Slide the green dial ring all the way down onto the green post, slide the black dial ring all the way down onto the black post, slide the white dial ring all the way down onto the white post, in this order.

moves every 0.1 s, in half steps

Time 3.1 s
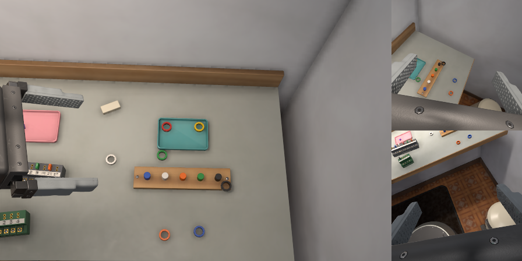C565 R470656176517563576598500479110e462636067 L475629302583553518525494403110e367598324

R500502500 L500502500
L500504500
L500508500
R500500500e498498501 L500512500e499508498
Re498500501 L500518500e498514497
Re498500501 L500522500e498518497
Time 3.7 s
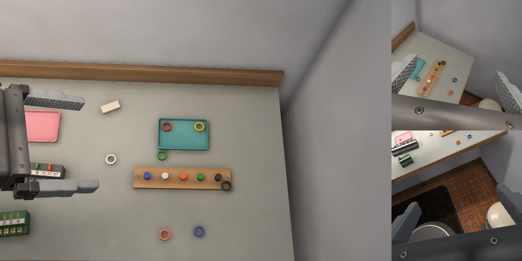C565 R470656176517563576598500479110e462636067 L475631302583553518525494403110e367601324

Re498500504 L500526500e498522497
Re498504504 L500532500e498528497
Re498504504 L500536500e498530497
R500500500e496504505 L500538500e499534498
Re496506505 L497542499e499536498
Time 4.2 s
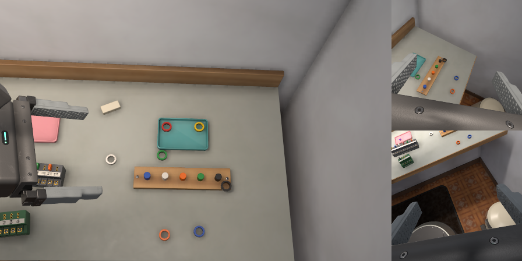C565 R470656176517563576598500479110e461638068 L475639302583553518525494403110e367609324

Re496508505 L497544499e499538498
Re494508506 L500544500e499538498
Re493508504 L500546500e499542498
Re492508505 L500548500e499542498
Re493510507 L500546500e499540498
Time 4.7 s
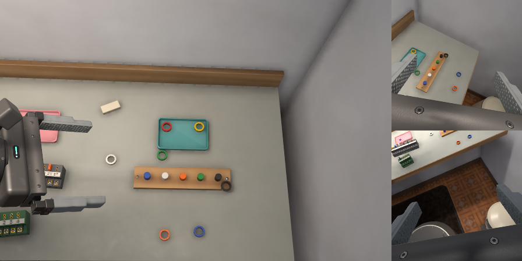C565 R470656176516563576598500479110e460641069 L475651302583553518525494403110e367620324

Re493510507 L500546500e499540498
Re493510507 L500546500e499540498
Re493510507 L500542500e499538498
Re491510508 L499540498e498536497
Re491510508 L499536498e497534495
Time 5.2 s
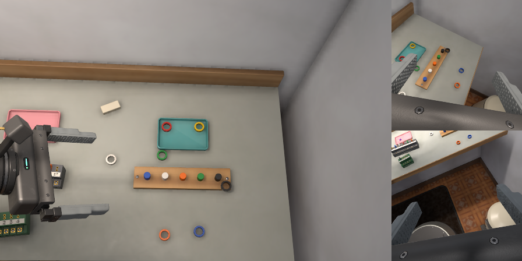C565 R470656176517563576598500479110e458645071 L475662302583553518525494403110e367631324

Re493508507 L500532500e498530497
R500504500e494506506 L500526500e499522498
Re495504503 L500524500e499518498
L500520500e499514498
L500514500e499508498
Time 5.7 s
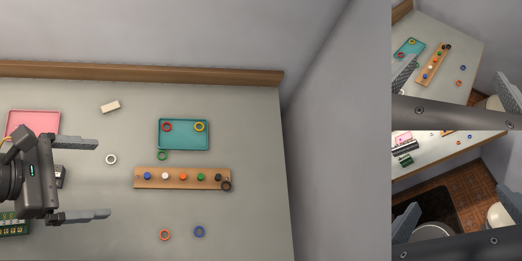C565 R470656176517563576598500479110e457647072 L475668302583553518525494403110e367638324

hold
hold
hold
L509522511500490500495
L519540521501478502487
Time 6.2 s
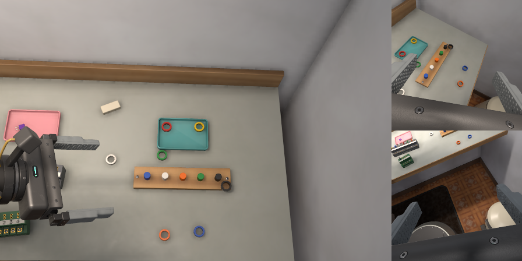C565 R470656176517563576598500479110e457647072 L476671304582553522530494405110e368637324

L528558529501468502500
L533562533501464502485
L533566536501462502500
L531568537501462502493
L531566537501462502500
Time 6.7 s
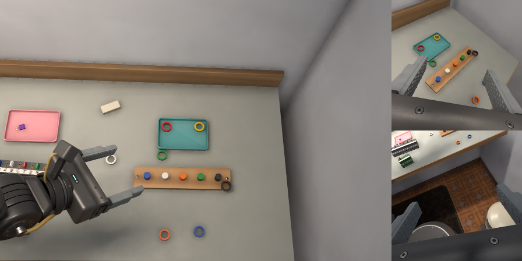C565 R470656176517563576598500479110e457647072 L484687313570554548559495419083e389623314

L531566537501462502492e622476442
L534570538501462502500e627506456
L535576539502462503493e626528466
L534578542501462502500
L532576542501462502492
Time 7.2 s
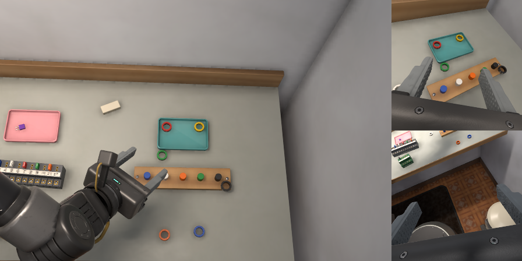C565 R470656176517563576598500479110e457647072 L493706324548555569583497444061e422625302

L527570538501462502500
L521564536501462502493
L516556535501462502500
L513552535502462503495e565556475
L508542528501468502500e548556490
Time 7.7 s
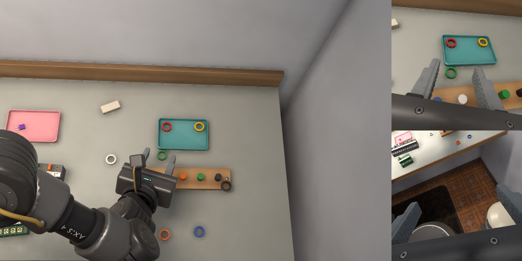C565 R470656176517563576598500479110e457647072 L498721333521554581597500475048e445638292

L505534523501476502500e532548498
L501520513500486500500
hold
L500500500500500500500
hold
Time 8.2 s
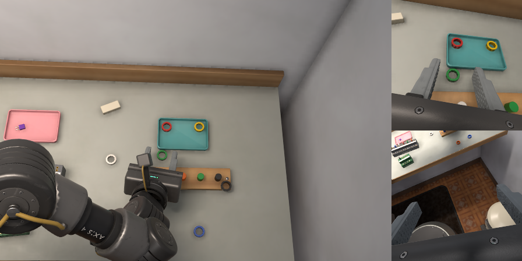C565 R470656176517563576598500479110e457647072 L498724336513554583599500484048e450645292

hold
L502520511500500500494
L503536519500502500492
L503542519
L501536513
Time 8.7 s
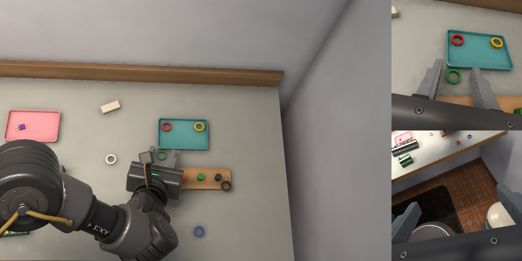C565 R470656176517563576598500479110e457647072 L499731339514555583599500483040e451649293

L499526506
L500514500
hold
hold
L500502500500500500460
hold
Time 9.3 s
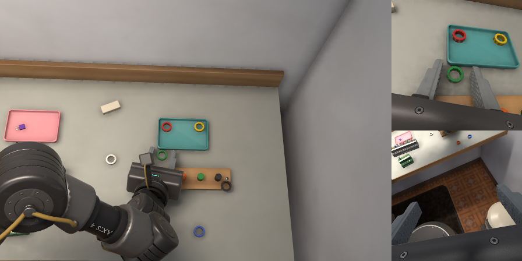C565 R470656176517563576598500479110e457647072 L499733339514554583599500483039e452651293

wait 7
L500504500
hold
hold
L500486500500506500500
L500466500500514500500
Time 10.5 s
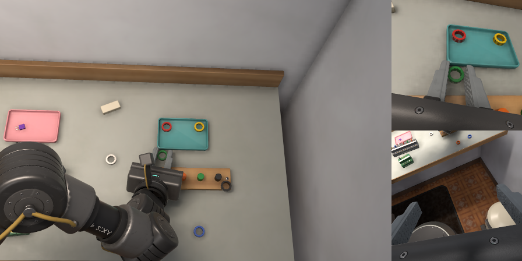C565 R470656176517563576598500479110e457647072 L499732339515554583598500482023e451650294

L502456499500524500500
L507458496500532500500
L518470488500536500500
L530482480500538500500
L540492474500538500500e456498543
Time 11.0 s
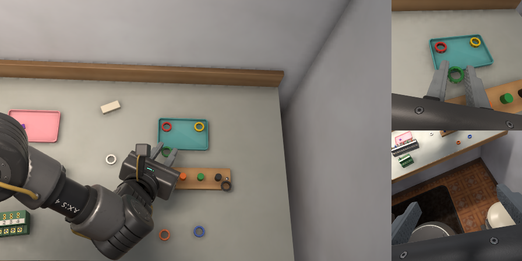C565 R470656176517563576598500479110e457647072 L503723337537554575590500456023e439641301

L544496472500538500500e457514552
L545498471499538498500e460514545
L547500470499536498500e465508534
L549502466500536500500
L551502465500536500500
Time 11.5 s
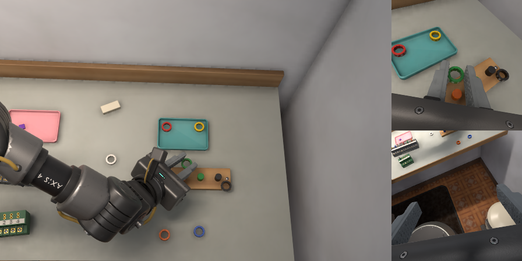C565 R470656176517563576598500479110e457647072 L515722329559555559570501429023e431644311

L542506473499534498500
L529512482499528498500e475508521
L515518490500518500500e488504510
L507518493500508500500
L502514496
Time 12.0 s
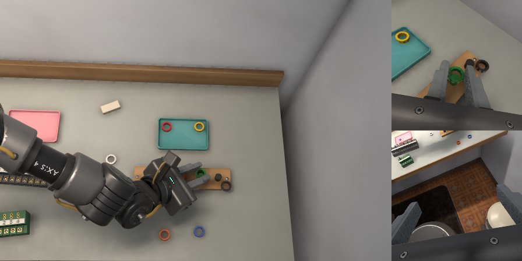C565 R470656176517563576598500479110e457647072 L522724325570554546555500416023e428647314

hold
hold
hold
L500504500
L503506501
L503508501
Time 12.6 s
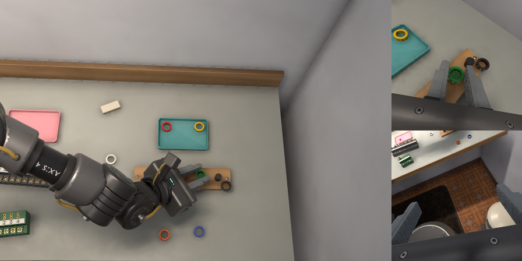C565 R470656176517563576598500479110e457647072 L522726324570554546555500416023e429648314

L500508500
L500508500
L500508500
L500508500
L500510500
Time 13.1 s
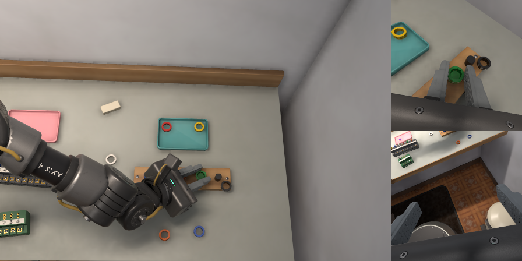C565 R470656176517563576598500479110e457647072 L522727324570554546555500416023e429648314

L498512501
L500512500
L499510498
L500510500
L500510500
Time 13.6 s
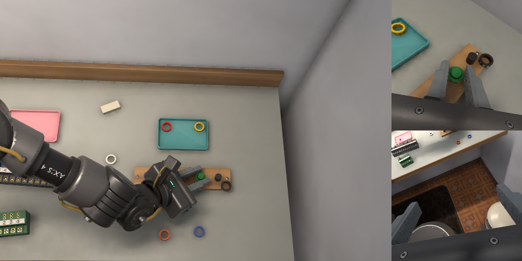C565 R470656176517563576598500479110e457647072 L522729324570554546555500416023e430650314

L500508500
hold
hold
L500506500498500501510
L500506500498500501508
hold
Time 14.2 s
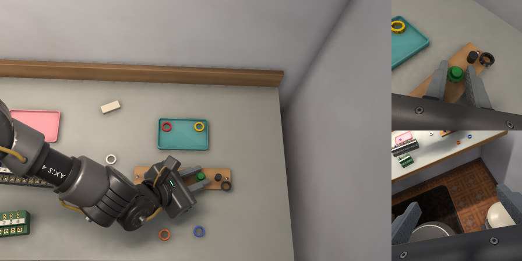C565 R470656176517563576598500479110e457647072 L522730324570555546555500416032e430650314

hold
hold
hold
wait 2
L498484501500500500500
L499464498
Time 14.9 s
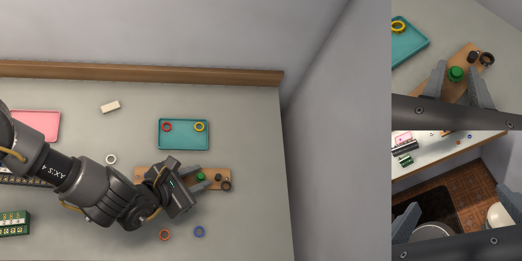C565 R470656176517563576598500479110e457647072 L522729325570555546555500416031e430649314

L503460498500506500500
L508470497501512502503
L511486498500522504500
L512494497499532506505
L513496494498536504500
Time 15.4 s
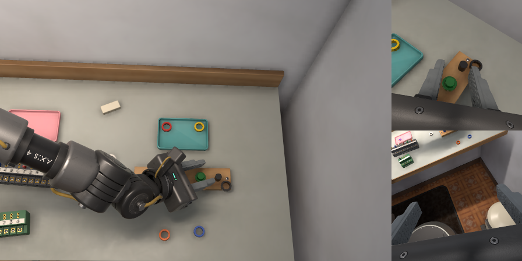C565 R470656176517563576598500479110e457647072 L524722324575556535542501409036e423648318

L513496494499538503500
L515498493500538504500
L513502494500538504504
L513502494499536503500
L511502495499536503500
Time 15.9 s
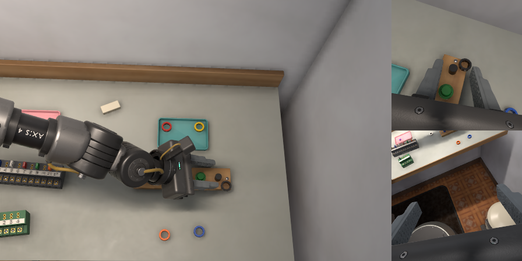C565 R470656176517563576598500479110e457647072 L527722322580559509509502400040e416652323

L513502494499536506500
L513504494499538506504
L513506494500536504500
L514506496500536504500
L514506496500536504500
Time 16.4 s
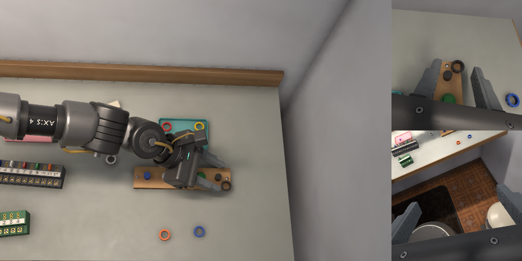C565 R470656176517563576598500479110e457647072 L531722321576563483476502403044e420655323

L513506494499536506504
L513508494499536506500
L511508495500534504500
L505506497499522503500
hold
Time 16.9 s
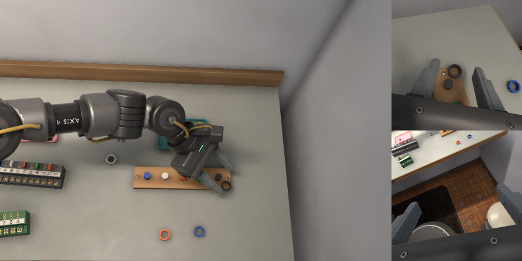C565 R470656176517563576598500479110e457647072 L534724320565566462449500414048e429660319

hold
hold
hold
L510516493500500500494
L518528488501500497492
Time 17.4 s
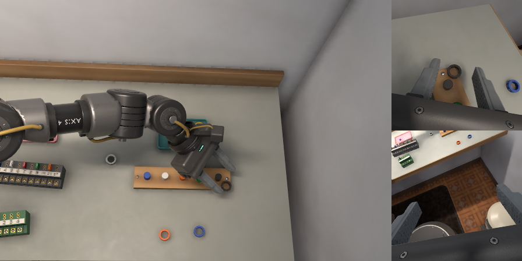C565 R470656176517563576598500479110e457647072 L534724319565566461449500414048e430661319

L517534489
L509528496
L503518498
L500512500
hold
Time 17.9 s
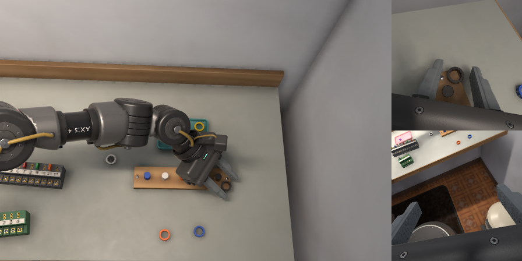C565 R470656176517563576598500479110e457647072 L537730318565565461449501414040e432665318

hold
L500502500500500500460
hold
hold
hold
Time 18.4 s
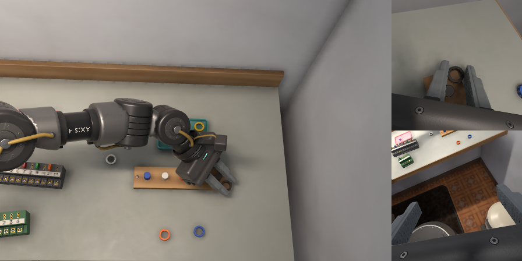C565 R470656176517563576598500479110e457647072 L537730318565565461449501414023e433665318

hold
hold
L500490500500494500500
L500478500500488500500
L500474500500476500500
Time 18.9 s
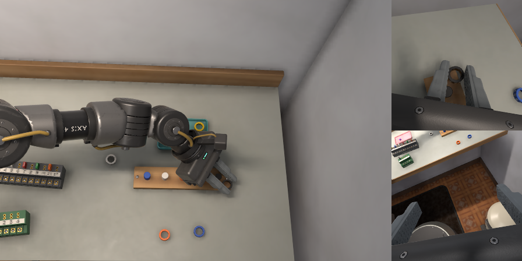C565 R470656176517563576598500479110e457647072 L537727318568565465454501411023e431662318

L499480503500466500500
L497486507501460502500
L494490509501460502500
L490492514500460500500
L485494517500462500500
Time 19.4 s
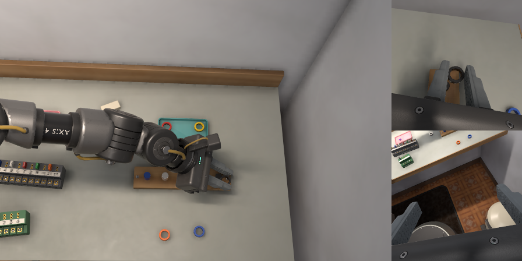C565 R470656176517563576598500479110e457647072 L535724320575565491488500401023e426654319

L485498517500462500500e485484503
L488502515500466500500
L490510511500478500500
L494514506
hold
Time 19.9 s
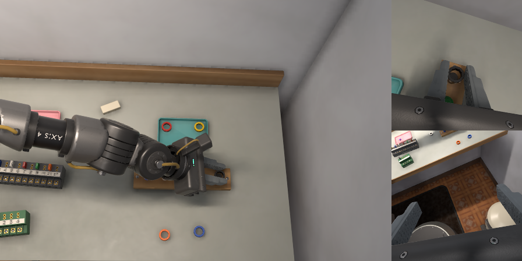C565 R470656176517563576598500479110e457647072 L533725323576565506508500400023e423652320

L498506501
hold
hold
hold
L500504500
L501506502
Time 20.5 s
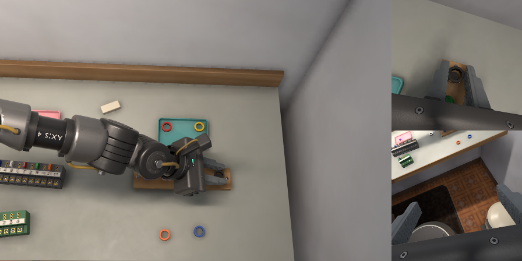C565 R470656176517563576598500479110e457647072 L532725323576565506508500400023e423652320

L501508502
L500508500
L500508500
L500508500
L500510500
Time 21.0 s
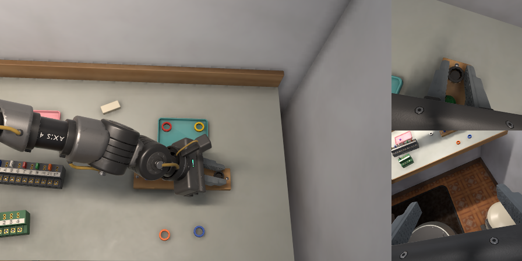C565 R470656176517563576598500479110e457647072 L533727324576565506508500400023e424653320

L500510500
L500510500
L500510500
L500512500
L500512500
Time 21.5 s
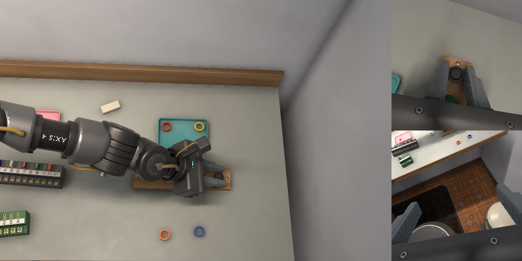C565 R470656176517563576598500479110e457647072 L533730324576565506508500400023e425655320

L500510500
L500506500
hold
L500504500
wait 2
L500504500501500502510
L500504500501500502508
hold
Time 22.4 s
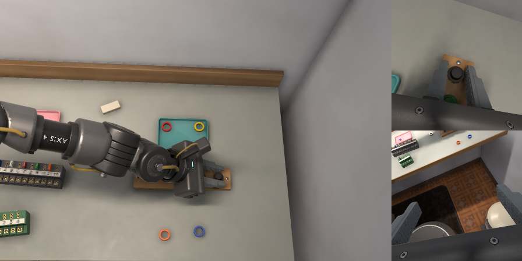C565 R470656176517563576598500479110e457647072 L532730324576565507508501400032e425655320

hold
hold
hold
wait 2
L497484499
L493464500500498500503
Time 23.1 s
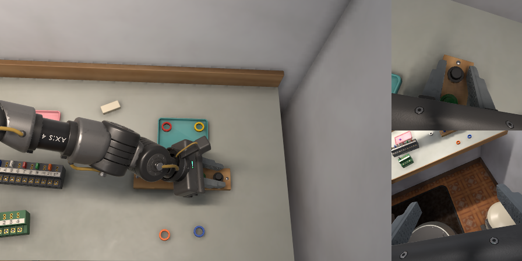C565 R470656176517563576598500479110e457647072 L532728324575565506508501400031e425654320

L478454502499490498503
L460460504501478497504
L443470508503470498500
L434480512503464498500
L434486512501462497500
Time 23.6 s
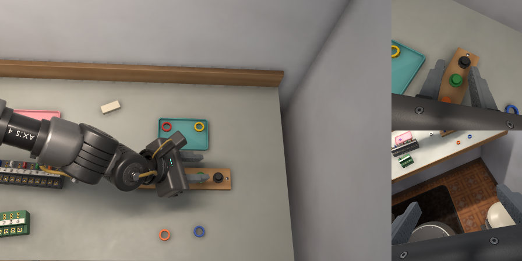C565 R470656176516563576598500479110e457647072 L519719326573563524531501405035e415648322

L438488511501462497504
L438492511503462498500
L438496511503462498500
L435500511502462499500
L431504511502460499504
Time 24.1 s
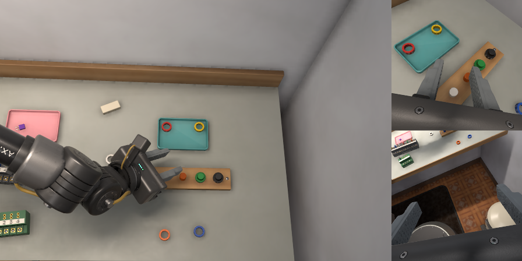C565 R470656176517563576598500479110e457647072 L503718328563562548560501420043e413641319

L428508511503460498500
L424512511503460498500
L421516510503462498500
L419518512503462498504
L418522510502460499500
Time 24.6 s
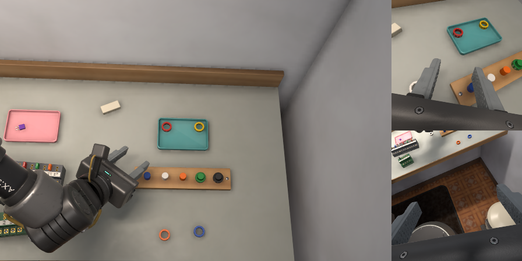C565 R470656176517563576598500479110e457647072 L482721331544559568583500445047e421633310

L418524510502460499500
L431522507503466498500
L448518505502474499500
L471512502500484500500
hold
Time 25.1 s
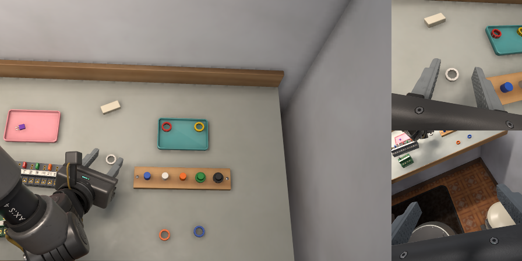C565 R470656176517563576598500479110e457647072 L469724332529557577594499465047e431632302

hold
L500502500
hold
L502512506500498500495
L504530517500496500500
L505540518500496500493
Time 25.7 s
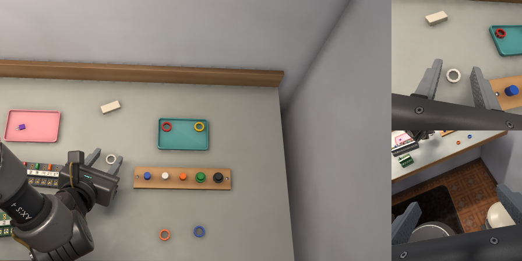C565 R470656176517563576598500479110e457647072 L469728334527558577594500467040e433634302

L504540514500496500500
L503530505
L501518502
L500510500
hold
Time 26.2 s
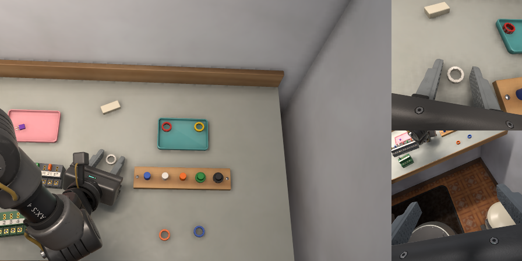C565 R470656176517563576598500479110e457647072 L470733336526557578595500468040e437640303

hold
L499502498500500500460
hold
L500502500
hold
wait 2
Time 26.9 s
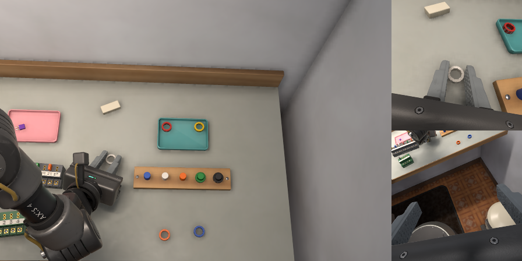C565 R470656176517563576598500479110e457647072 L470733336526557578595500468023e437640303

hold
hold
L500482500500504500500
L502460499500512500500
L508448495500522500500
L519450493500530500500
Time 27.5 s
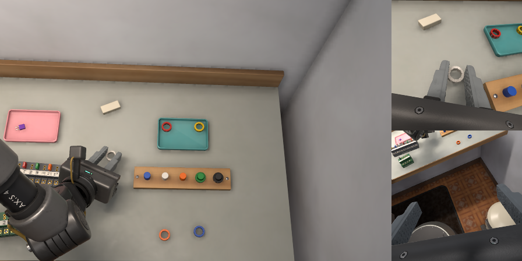C565 R470656176517563576598500479110e457647072 L471725335535558574591500458023e428635306

L543466486500536500500
L565484479500538500500
L575496473502538499500
L580498470502538499500
L580500470499536498500
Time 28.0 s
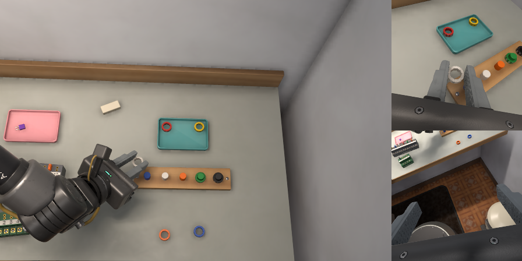C565 R470656176517563576598500479110e457647072 L489721329556557560572501431023e416637316

L580502470499534498500
L567512475499532498500
L550520482500526500500
L527522490500516500500
L511522495
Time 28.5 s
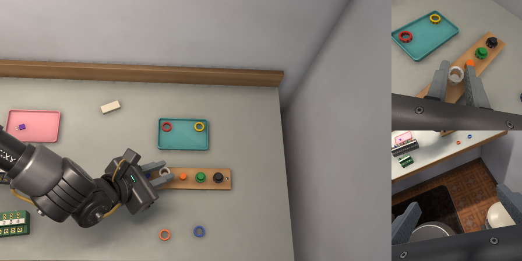C565 R470656176517563576598500479110e457647072 L502724325568557546556501417023e413646322

hold
hold
hold
L498504501
L500508500
L500510500
